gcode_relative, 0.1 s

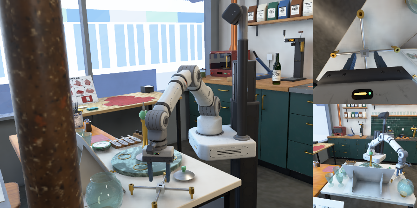R 419 595 78, 0 0 -100, 96 -29 0, 54. Base. Camera 496 1560 557, -8 -98 -20, -99 9 -5

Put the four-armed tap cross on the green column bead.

G91 G1 X-1.2 Y-1.0 Z-4.2
